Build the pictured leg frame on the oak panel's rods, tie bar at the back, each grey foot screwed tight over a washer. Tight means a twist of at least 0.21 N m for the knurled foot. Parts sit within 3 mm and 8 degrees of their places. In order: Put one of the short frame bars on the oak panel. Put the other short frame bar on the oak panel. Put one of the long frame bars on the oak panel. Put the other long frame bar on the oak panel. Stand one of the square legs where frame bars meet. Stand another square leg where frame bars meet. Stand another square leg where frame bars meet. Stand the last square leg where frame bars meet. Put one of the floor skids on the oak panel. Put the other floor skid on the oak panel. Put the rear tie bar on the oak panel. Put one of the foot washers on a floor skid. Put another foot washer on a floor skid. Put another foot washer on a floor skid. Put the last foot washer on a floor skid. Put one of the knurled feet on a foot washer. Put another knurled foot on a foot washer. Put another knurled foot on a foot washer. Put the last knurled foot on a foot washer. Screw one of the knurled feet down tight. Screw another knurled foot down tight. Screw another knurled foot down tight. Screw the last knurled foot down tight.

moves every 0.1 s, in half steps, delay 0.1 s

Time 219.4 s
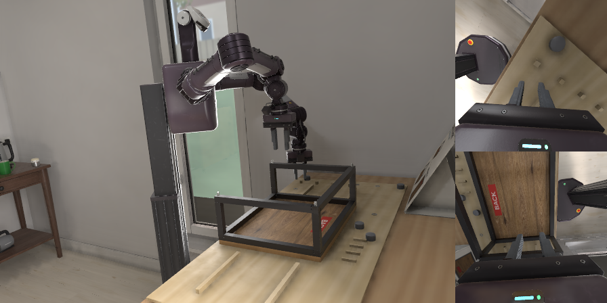C512 R543574592500600500415500552034e506486531 L574628675500600500600500498028e541513724

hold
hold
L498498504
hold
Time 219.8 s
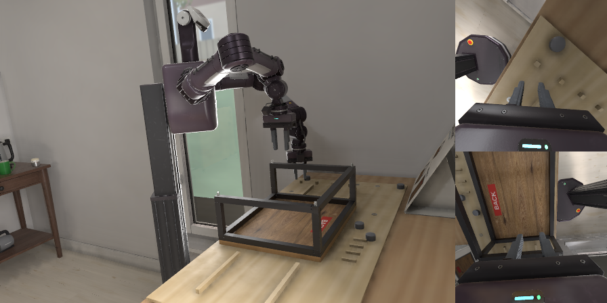C512 R543574592500600500415500552034e506486531 L574628675500600500600500498028e541513724

hold
hold
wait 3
L493488497
L485478489e503482493
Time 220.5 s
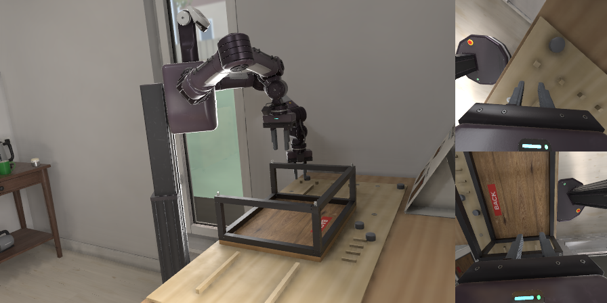C512 R543574592500600500414500552034e506486531 L574627674500600500600500498028e541512724

L478478477e503486488
R497500501 L469482466e507494485
L459490455
L455498449
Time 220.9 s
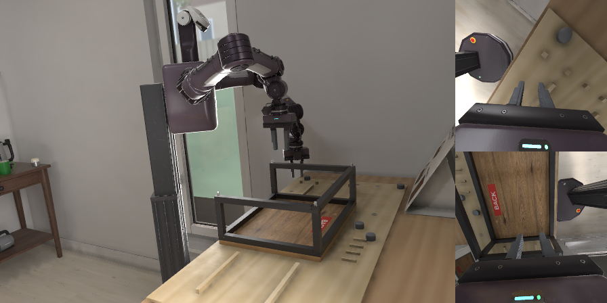C512 R543574592500600500415500552034e506486531 L568624667500600500600500498028e542510721

L458510452
L466518464500502500500
L478518477
L488516488
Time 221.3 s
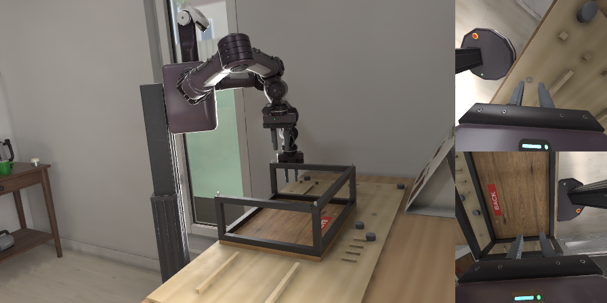C512 R543574592500600500415500552034e506486531 L560627658500600500600500497028e543514716

L495508497
hold
hold
R497498503
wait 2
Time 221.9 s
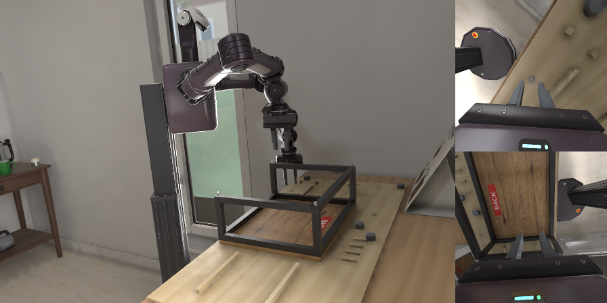C512 R543574592500600500414500552034e506486531 L560628658500600500600500497028e543514715

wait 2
L499510502
L499520502
L499526502
L499526502
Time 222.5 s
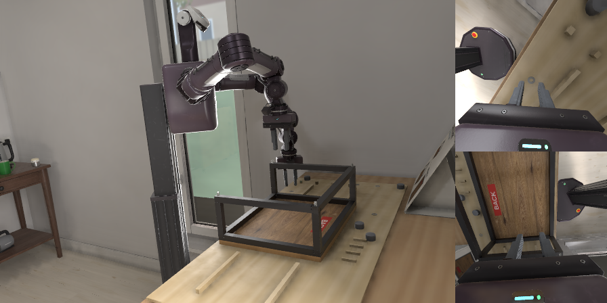C512 R543574592500600500414500552034e506486531 L560631658500600500600500497028e543517714

L498526504500498500500
L498522504
L497514501
L497506501
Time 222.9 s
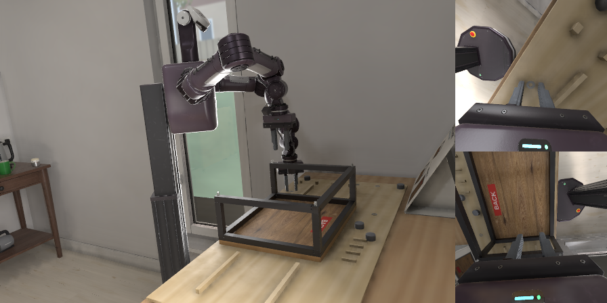C512 R543574592500600500415500552034e506486531 L560637658500600500600500498028e543520713

L499502502498500499497
hold
hold
hold
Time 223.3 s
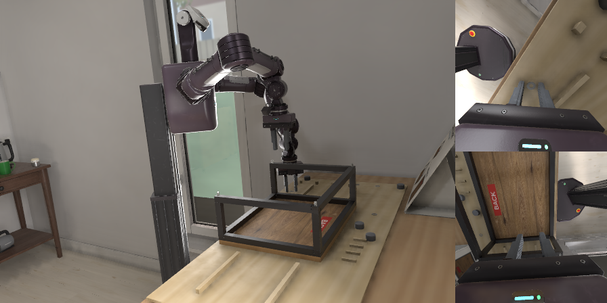C512 R543574592500600500415500552034e506486531 L560637658500600500600500498026e542521713

L500502500500500500497
hold
L497502501498500499497
hold
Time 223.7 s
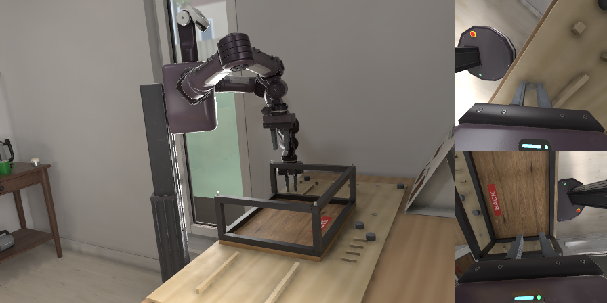C512 R543574592500600500414500552034e506486531 L561637658500600500600500499019e542521713

L497502501500502500497
hold
L497502501500500500500
hold
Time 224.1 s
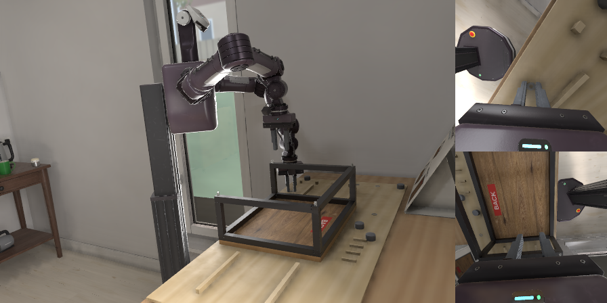C512 R543574592500600500414500552034e506486531 L560637658500600500600500498017e543521713

hold
R506498487 L497488501
R514498469 L497472501
R522498453 L499452502
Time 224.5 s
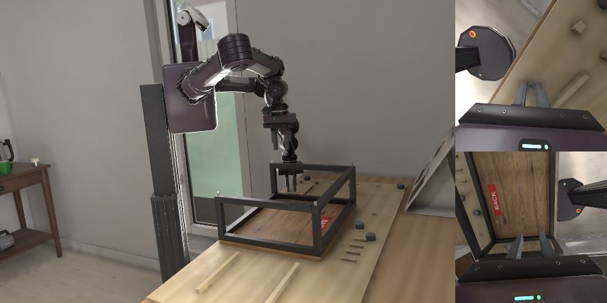C512 R545574590500600500414500552034e504488529 L560635658500600500600500498017e543519714

R527498442 L497438503
R529498438 L495420497
R527498442 L491410496
R521498455e491500496 L485410489
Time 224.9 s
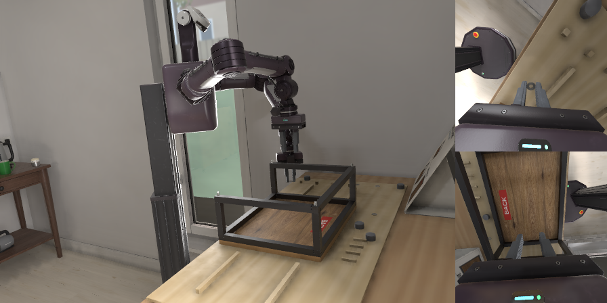C512 R551574576500600500414500552034e499491526 L560620657500600500600500498017e542510718

R517498468 L477416478
R508498484 L468422465
L459428455e501460470
L451436449e502464463
